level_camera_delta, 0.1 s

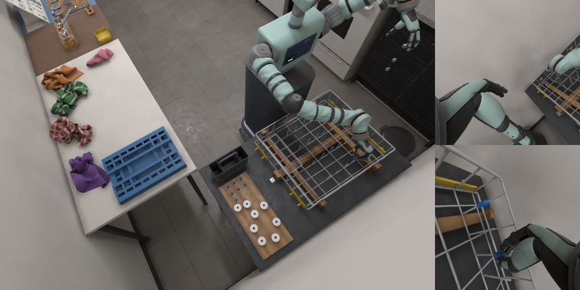R 558 1110 459, -24 94 -25, 72 0 -69, 12, tips 13 26 104, 20 50 105, 6 51 105. L 644 735 785, 0 100 0, -52 0 85, 81, tips 13 10 103, 18 -89 104, 3 -90 105. Base. Camera 2101, -9 89 44, 100 10 0

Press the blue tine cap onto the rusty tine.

R500487499500500500509t500497500i500506500m500505500 L500500500 B500500500
